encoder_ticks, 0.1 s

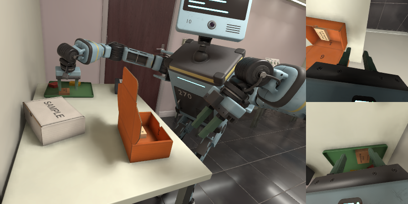R joints 135 44 -104 61 -94 99 -58, 620 -468 887, -10 -29 -95, 95 -30 -1, 67. L joints 142 61 -87 106 101 -78 15, 554 269 1006, 35 -30 -89, 55 83 -7, 38. Torso joints 307. Base. Camera 1001 445 1253, -71 -59 -38, -68 72 16
3588,2548,859,2739,975,3172,1390,67,3661,2739,1057,3249,3200,1159,2215,38,307,0,0,2048

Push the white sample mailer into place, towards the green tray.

3601,2539,861,2745,964,3174,1365,107,3660,2739,1058,3249,3200,1159,2214,38,307,0,0,2048
